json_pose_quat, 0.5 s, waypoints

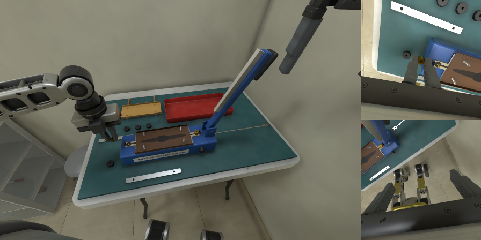R 358 -184 397, 0 0 -100, 0 -100 0, 110. L 349 286 121, 0 0 -100, 42 -91 0, 14. Base. Head 9 47. Camera 119 13 496, 67 11 -73, 16 -99 0
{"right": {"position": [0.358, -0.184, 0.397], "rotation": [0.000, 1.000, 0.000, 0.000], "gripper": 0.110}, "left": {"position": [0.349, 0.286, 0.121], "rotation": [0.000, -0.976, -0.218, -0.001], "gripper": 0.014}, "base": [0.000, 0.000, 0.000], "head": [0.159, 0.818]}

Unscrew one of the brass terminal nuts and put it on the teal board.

{"left": {"position": [0.346, 0.317, 0.074], "rotation": [0.000, -0.960, 0.281, -0.001], "gripper": 0.000}, "head": [0.157, 0.816]}
